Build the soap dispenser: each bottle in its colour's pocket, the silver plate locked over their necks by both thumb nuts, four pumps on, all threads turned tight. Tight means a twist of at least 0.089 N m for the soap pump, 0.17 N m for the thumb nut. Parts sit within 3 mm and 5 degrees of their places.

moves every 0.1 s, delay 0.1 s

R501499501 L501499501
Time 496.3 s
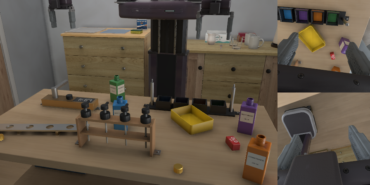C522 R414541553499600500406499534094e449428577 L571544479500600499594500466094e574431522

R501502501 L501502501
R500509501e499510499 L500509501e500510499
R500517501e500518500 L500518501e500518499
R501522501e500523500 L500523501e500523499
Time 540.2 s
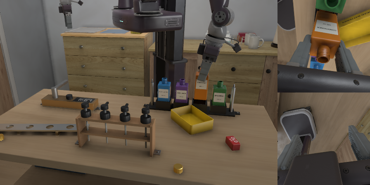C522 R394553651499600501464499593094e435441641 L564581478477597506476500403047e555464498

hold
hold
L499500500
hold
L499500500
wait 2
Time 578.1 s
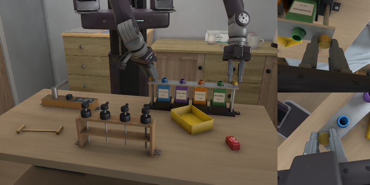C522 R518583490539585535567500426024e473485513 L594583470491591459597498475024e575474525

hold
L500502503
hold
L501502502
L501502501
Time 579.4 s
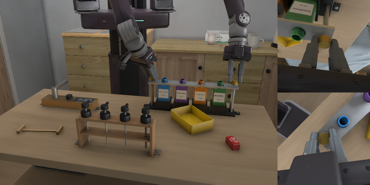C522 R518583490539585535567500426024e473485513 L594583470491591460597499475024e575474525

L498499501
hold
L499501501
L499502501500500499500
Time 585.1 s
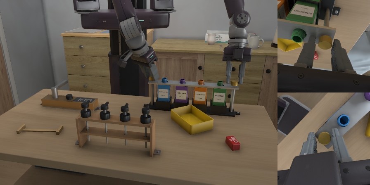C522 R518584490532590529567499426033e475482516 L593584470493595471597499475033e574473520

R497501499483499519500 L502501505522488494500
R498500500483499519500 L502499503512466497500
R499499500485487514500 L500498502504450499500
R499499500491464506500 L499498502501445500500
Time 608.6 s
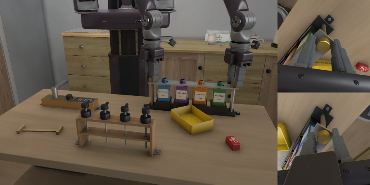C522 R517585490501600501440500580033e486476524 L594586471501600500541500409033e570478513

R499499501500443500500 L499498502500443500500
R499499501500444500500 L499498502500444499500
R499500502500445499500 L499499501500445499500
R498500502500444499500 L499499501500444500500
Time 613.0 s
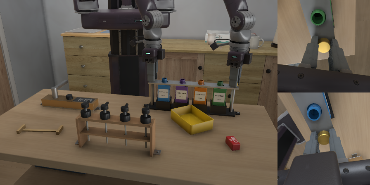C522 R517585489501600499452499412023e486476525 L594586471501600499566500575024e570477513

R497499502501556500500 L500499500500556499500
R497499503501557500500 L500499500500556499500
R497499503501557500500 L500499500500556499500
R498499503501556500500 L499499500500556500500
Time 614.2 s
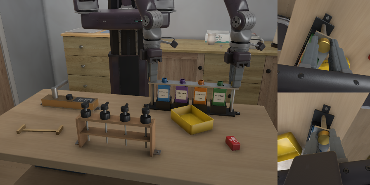C522 R517586489500600499482501598023e486477525 L594586471501600499496499400024e570477513

R499499502500557500500 L498499500500556500500
R499499501500552500500 L499499501500551500500
R499499501500531500500 L499499501500531500500
hold
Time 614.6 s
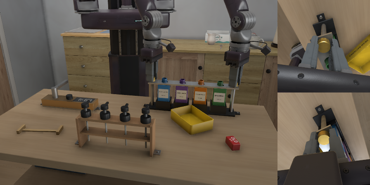C522 R517586490500600499555500583023e486477525 L594586471501600499428500430024e570477513

R499499501
L499499501500500500500
hold
R499499501500500500510 L499499501500500500510
L499499501500500500509
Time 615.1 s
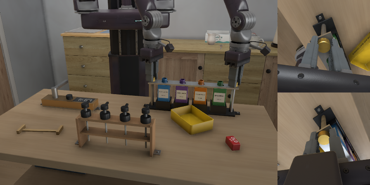C522 R517586490500600499558500582026e486477525 L594586471501600499426500433024e570477513

hold
L499498501
R499499501500495500500 L499498501500495500500
R499499501500475499500 L499498501500475500500
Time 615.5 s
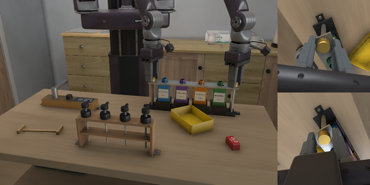C522 R517586490500600500557500582033e486477525 L594586471500600499426500433033e570477513

R499499501500455499500 L499499501500455500500
R499499501500446499500 L499499501500446499500
R499499501500444499500 L499499501501444499500
R499499501500443499500 L499498501501443499500
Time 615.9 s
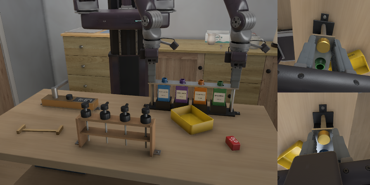C522 R517586490501600500498500600033e486476525 L594586471501600499481500402033e570478513

R499499502500443500500 L499498502500443499500
R499499502500444500500 L499499501500444499500
R499499501500445499500 L499499501500445500500
R499499501500444499500 L499499501500444500500
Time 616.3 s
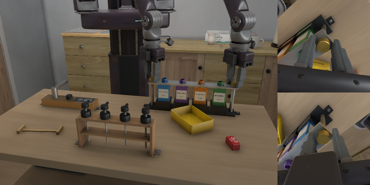C522 R517586490501600500425500566033e486477525 L594586471501600501559500419033e570478513

R499499501500443500500 L499498501500443499500
R499499501500444500500 L498499502500444499500
R499499501501444500500 L498499501500444500500
R499499501501444500500 L499499501500444500500
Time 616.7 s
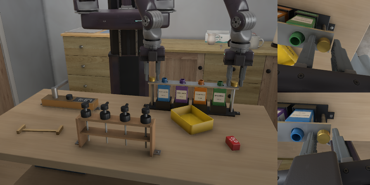C522 R517586490500600501401500489033e486477525 L593586471500600501599500489033e570478513

R499499501500444499500 L500498501500444500500
R499499501500444499500 L499498501500444500500
R499499501500444499500 L499498501500444500500
R499499501500444500500 L499499501501444499500
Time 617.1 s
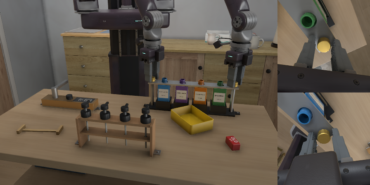C522 R517586490499600501440500420033e486477525 L594586471499600500576500565033e570478513

R499499500500444500500 L499499501501444499500
R499499500500444499500 L499499501500444499500
R499499501500444499500 L499498501499444499500
R499499501500445499500 L499498501500444500500
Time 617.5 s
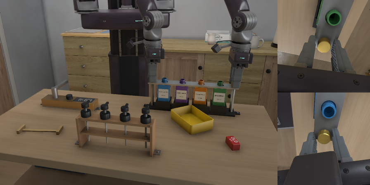C522 R517586490499600500518500402033e487477525 L594586471499600500503500600033e570478513

R499499501500444500500 L499499501500444500500
R499499501500443500500 L499499501500444499500
R499499501500444499500 L499499501500445499500
R499499501500444499500 L499499501500444499500
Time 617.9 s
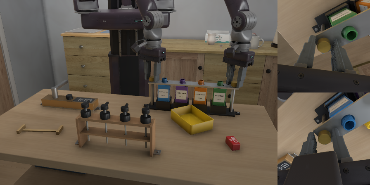C522 R517586490499600499584500446033e487477525 L594586471499600500430500571033e570478513

R499499501500444499500 L499499501500443499500
R499499501500443499500 L499498501500443499500
R499499501500449499500 L499498501500449500500
R499499501500470500500 L499499501500470500500
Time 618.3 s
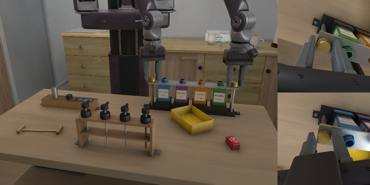C522 R517586490500600499597500525033e486476525 L594586471500600499400500497033e570478513

R499499501500489500500 L499499501500489500500
hold
hold
R499499501500501500484 L499499501500501499484
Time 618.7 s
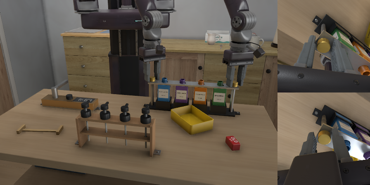C522 R517586490500600499591500542033e486476525 L594586471500600499402500479033e570478513

hold
hold
L499498501500500500500
R498499501500504500493 L499498501500504500500
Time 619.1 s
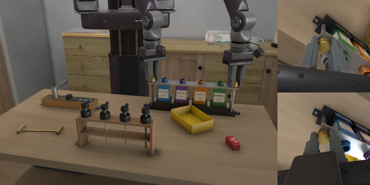C522 R517586490500600499591500542023e486476525 L594586471500600499402500479024e570478513

R498499501500520500504 L499498501500520500492
R498499501500537500500 L499498501500537500500
R498499501500544500500 L499498501500544500500
R498499501500545500500 L499498501500545500500
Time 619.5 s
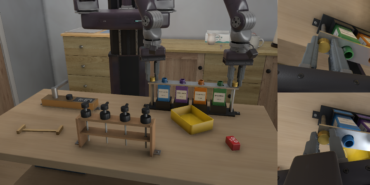C522 R517586490500600499600500508023e486476525 L594586471500600499401501515024e570478513

R498499501500546500500 L499498501500546500500
R498499501500547500500 L500498501500546500500
R498499501500546500500 L500498501500545500500
R498499501500546500500 L500498501500545500500
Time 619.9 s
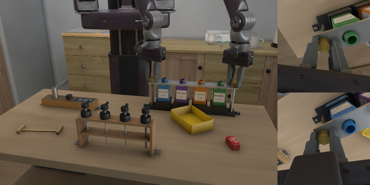C522 R517586490501600499583499444023e486476525 L593586471501600499432501573024e570478513

R498499501500544500500 L500498501500544500500
R497499501500543500500 L500498501500543500500
R497499501500544500500 L500498501500543500500
R497499501500544500500 L500498501500542500500
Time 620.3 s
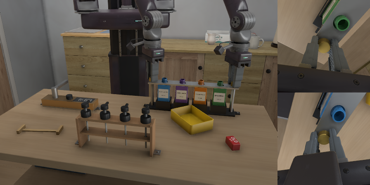C522 R517586490501600499533499406023e486476525 L593586471501600499490501599024e570478513

R497499501500543500500 L500498500500542500500
R497499502500543500500 L500498500500543500500
R497499502500544500500 L500498500500543500500
R497499502500543500500 L500498500500542499500
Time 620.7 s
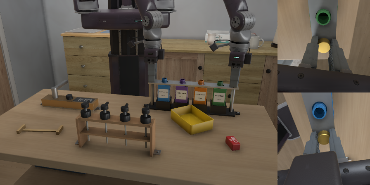C522 R517586489501600499471499404023e486476525 L593586471500600499550501587024e570477513

R497499502500543500500 L500498500500543499500
R497499502500544500500 L500498500500543499500
R497499502500544500500 L500498500500543499500
R498499502500543500500 L500498500500543499500
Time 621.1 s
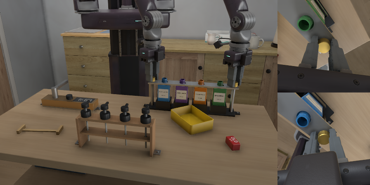C522 R517586489501600499420500439023e486476525 L594586471500600499591500541024e570477513

R498499502500543500500 L500498499500543499500
R498499502501544500500 L500498499500542499500
R498499502501544500500 L499498499500542499500
R498499502500543500500 L499498499500542500500
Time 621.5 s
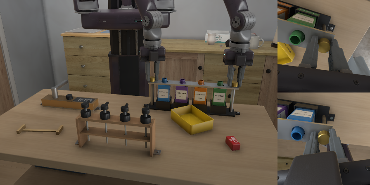C522 R517586489500600499400500498023e486476525 L594586471500600499598499480024e570478513

R498499502500543500500 L499498499500543500500
R498499502500543500500 L499498500500543500500
R498499502500544500500 L499498500500543500500
R498499502500544500500 L499498500500543500500
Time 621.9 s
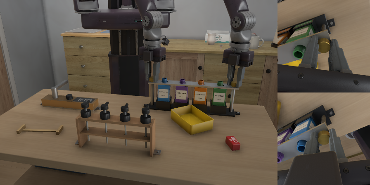C522 R517586489500600499418501557023e486476525 L594586471501600499567499426024e570478513

R499499502500543500500 L498498500500543500500
R499499502500543500500 L498498500500543500500
R499499502500543500500 L498498500500542500500
R499499502500543499500 L498498500500543500500
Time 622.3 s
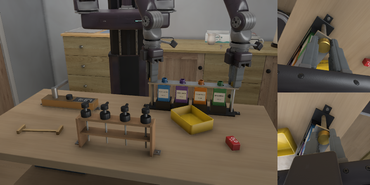C522 R517586489500600499467501594023e486476525 L594586471501600499511499401024e570478513

R499499502500544499500 L498498500500544500500
R499499501500495500500 L499499501500495500500
L500499501500477500500
hold
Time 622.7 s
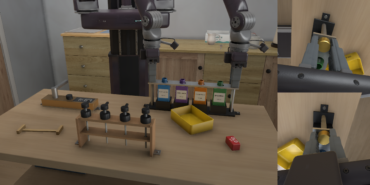C522 R517586489500600499488501599024e486476525 L593586471501600499489499401024e570478513

hold
L500499501500499500504
R499499501500499500500 L500499501500500500500
R499499501500505500500 L500499501500506500500
R499499501500512500500 L500499501500513500500
R499499501500512500500 L500499501500511499500
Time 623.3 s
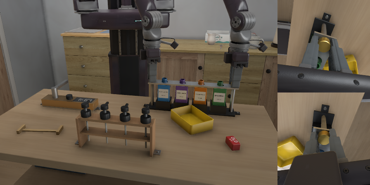C522 R517586489500600499488501599024e486476525 L593586471500600499489499401023e570478513

R499499501500507500500 L500499501500505499500
hold
hold
R499499501500502500515 L500499501500501500515
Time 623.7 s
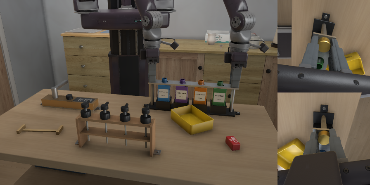C522 R517586490500600499497501600024e486476525 L593586471501600499480499402024e570478513

hold
hold
R499499501 L499498501
R499495501 L499495501
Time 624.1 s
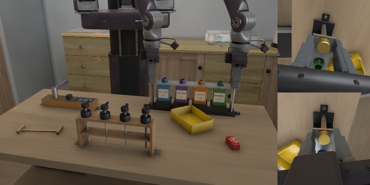C522 R517586489500600499498501600039e486476525 L594587471500600499479499402039e570478513

R499487501 L499488501
R495476503500501500500 L497476505
R484464507500503500500 L493463513
R470461512500506500500 L487459525500499500500
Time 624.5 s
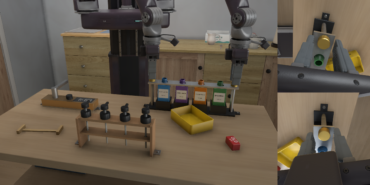C522 R516581490500600499499501600039e485472526 L594582472500600499479500402039e569474514

R454470517500507500500 L478467539
R445482520500508500500 L473480549500499500500
R443491521500508500500 L473490551500498500500
R451497519500506501500 L477496545
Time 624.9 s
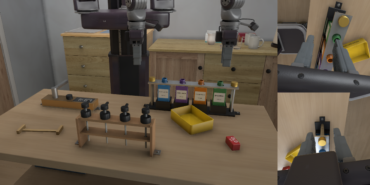C522 R500569496501600499508501600039e474456531 L586569486501600498480499402039e564456524

R465499513501504501500 L483499532
R480500507 L490500518
R491500503 L496500508
hold
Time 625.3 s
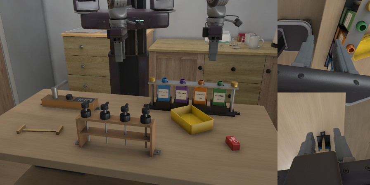C522 R484568501501600499515501599039e466451532 L579568499501600498481499402039e561450530

hold
hold
B500500502
B499500511
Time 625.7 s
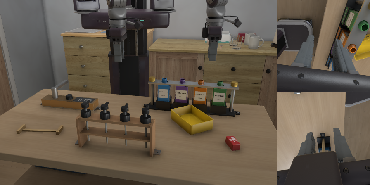C522 R484568501500600499515501599039e466451532 L579568500501600499481499402039e561450530

B497501523
B495501537
B494501548
B493501559
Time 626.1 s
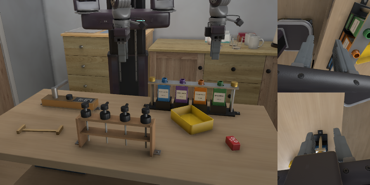C522 R489568502501600499509500600039e470451532 L584568507501600499488499401039e565450536

B492502567
B491502574
B490502577
B490502577
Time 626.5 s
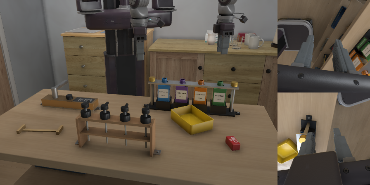C522 R508568508501600499490501599039e482451534 L600568530501600499507499400039e575450555

B491502576
B491502573
R498500500 B492502567
B493501559
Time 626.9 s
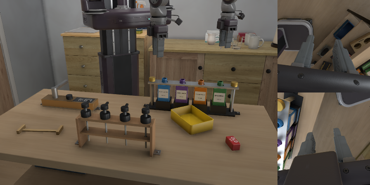C522 R527568519501600500467501595039e497451538 L611568562501600499529499404039e582450580

B494501549
B495501538
B497501525
B499500513
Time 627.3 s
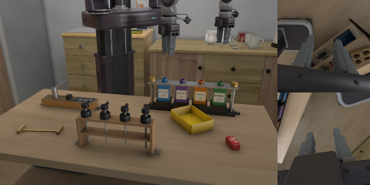C522 R538568528501600500454501589039e505451543 L615568583501600499543499410039e584450597

B500499508
B501495515
B503491528
B504487542
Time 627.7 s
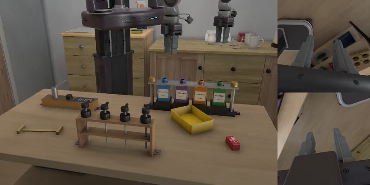C522 R541568530501600500450501587039e507451543 L616568588501600500547499412039e583450601

B505483553
B506480563
B507478570
B507477575
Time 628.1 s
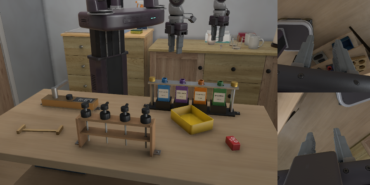C522 R547568533501600500438501578039e512451541 L612568601501600500559499419039e579450609

B508476578
B508476577
B508477574
B507479569
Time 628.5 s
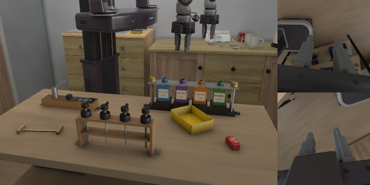C522 R556568539501600500422501562039e520451540 L604568621501600500576499435039e570450621

B506481563
B505483554
B504487542
B503491529
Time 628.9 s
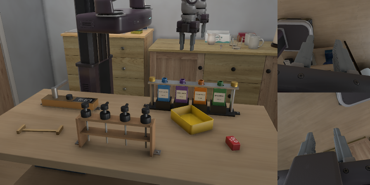C522 R562568546501600500412501547039e526451540 L594568635501600500587499450039e560450629

B501495516
hold
hold
hold
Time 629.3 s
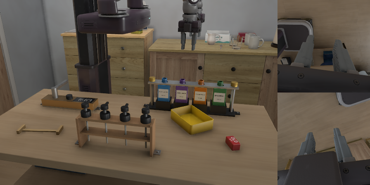C522 R563568548501600500409501542039e528451540 L591568639501600500589499455039e557450631

R499499499
hold
hold
hold
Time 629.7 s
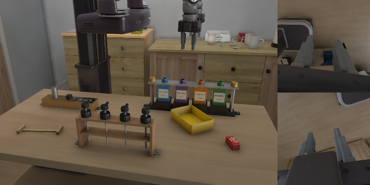C522 R563568548501600500409501542039e528451540 L591568639501600500589499455039e557450631

hold
R496499492
R492499482
R486499468500499500500
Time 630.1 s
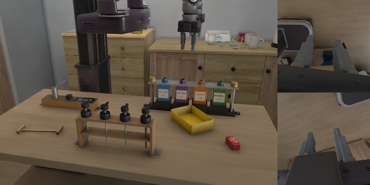C522 R562568546501600500409501542039e528451539 L591568639501600500589499455039e557450631

R481499455500497500500
R477499446500496500500
R476499443500495500500
R475500442499494500500
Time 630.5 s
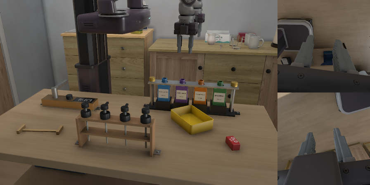C522 R555568527501600501407500538039e525448529 L591568639501600500589499455039e557450631

R475500442499494500500
R475499441499494500500
R475499441499494501500
R475500441499494501500
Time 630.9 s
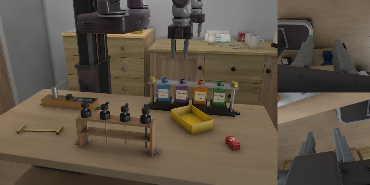C522 R545568502501600501404501529039e520446513 L591568639501600500589499455039e557450631

R475500441499494500500
R475500441498494500500
R476500441498494500500
R476499441499494501500
